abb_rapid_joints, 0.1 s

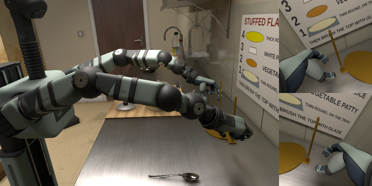R joints 116 -3 -27 46 -36 -10 51, 761 -177 64, 22 45 -86, 97 -22 13, 39, tips 13 14 104, 20 65 106, 5 65 105, -8 34 56. L joints 110 10 57 45 32 -10 -17, 762 82 74, 22 -44 -87, -97 -21 -14, 39, tips 13 -14 104, 20 -65 106, 5 -65 105, -8 -34 56. Torso joints 640. Base. Camera 559 -727 418, -12 93 -35, 99 10 -9
T_ROB_R: MoveAbsJ [115.9,-2.6,-26.6,45.9,-36.1,-10.0,51.1], vmax, fine, tool0;
T_ROB_R: g_MoveTo 39.2;
T_ROB_R: Set_thumb [12.9,13.6,104.2];
T_ROB_R: Set_index [19.7,65.2,105.6];
T_ROB_R: Set_middle [5.1,65.5,105.3];
T_ROB_R: Set_ring [-8.5,33.7,55.7];
T_ROB_L: MoveAbsJ [110.4,9.9,56.6,45.1,32.1,-10.4,-17.4], vmax, fine, tool0;
T_ROB_L: g_MoveTo 39.1;
T_ROB_L: Set_thumb [12.9,-13.6,104.2];
T_ROB_L: Set_index [19.7,-65.2,105.6];
T_ROB_L: Set_middle [5.2,-65.4,105.3];
T_ROB_L: Set_ring [-8.4,-33.9,55.7];
Set_torso [640.4];
Set_base [0.0,0.0,0.0];

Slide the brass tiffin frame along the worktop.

T_ROB_R: MoveAbsJ [111.7,-1.1,-24.5,38.3,-34.3,-12.3,52.7], vmax, fine, tool0;
T_ROB_R: g_MoveTo 39.5;
T_ROB_R: Set_thumb [12.9,12.8,104.5];
T_ROB_R: Set_index [19.8,65.3,105.6];
T_ROB_R: Set_middle [5.1,65.7,105.4];
T_ROB_R: Set_ring [-8.5,34.0,55.5];
T_ROB_L: MoveAbsJ [107.4,8.1,56.4,40.4,29.6,-10.8,-17.3], vmax, fine, tool0;
T_ROB_L: g_MoveTo 39.5;
T_ROB_L: Set_thumb [12.9,-12.8,104.5];
T_ROB_L: Set_index [19.8,-65.4,105.6];
T_ROB_L: Set_middle [5.2,-65.5,105.3];
T_ROB_L: Set_ring [-7.7,-33.9,55.8];
